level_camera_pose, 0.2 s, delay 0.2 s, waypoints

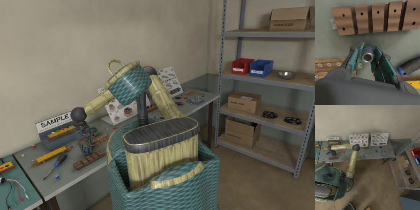R -468 702 1037, 1 100 -1, -90 0 -43, 31. Base. Camera 735, -2 39 92, 100 6 0
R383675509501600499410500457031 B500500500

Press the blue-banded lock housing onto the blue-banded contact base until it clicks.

R387658511501600499410500456020
